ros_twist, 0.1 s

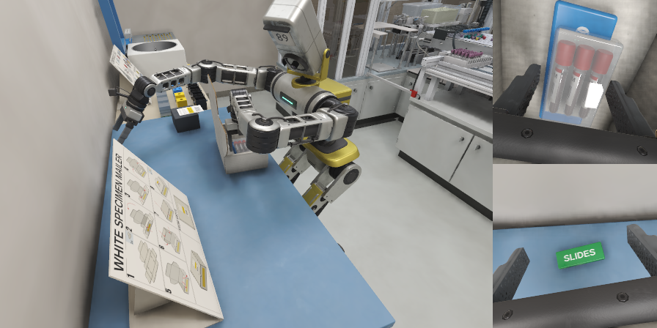R 728 -200 901, 67 5 -74, 7 -100 0, 110. L 294 -39 811, 0 0 -100, -98 18 0, 74. Base. Camera 640 820 1399, -32 -74 -59, -91 41 -3

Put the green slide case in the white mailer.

right_twist: {linear: {x: 0.000, y: 0.000, z: 0.000}, angular: {x: 0.00, y: 0.00, z: 0.00}}
right_gripper: {position: 0.110}
left_twist: {linear: {x: -0.001, y: 0.000, z: 0.116}, angular: {x: 0.00, y: 0.00, z: 0.00}}
left_gripper: {position: 0.074}
cmd_vel: {linear: {x: 0.000, y: 0.000}, angular: {z: 0.00}}
